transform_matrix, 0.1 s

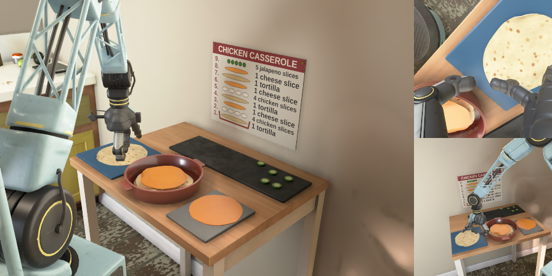R 632 277 915, 4 2 -100, 88 47 5, 24, tips 0 -25 158, 30 118 163, 0 23 160, -30 125 157. Base. Camera -273 -534 1496, 80 44 -40, 49 -87 2
matrix: -0.475 0.879 0.040 0.632 0.880 0.474 0.023 0.277 0.001 0.046 -0.999 0.915; gripper: 0.024; thumb: 0.000 -0.025 0.158; index: 0.030 0.118 0.163; middle: 0.000 0.023 0.160; ring: -0.030 0.125 0.157
base: 0.000 0.000 0.000

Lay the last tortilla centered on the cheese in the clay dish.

matrix: -0.607 0.794 0.036 0.636 0.795 0.606 0.028 0.291 0.001 0.046 -0.999 0.897; index: 0.030 0.121 0.160
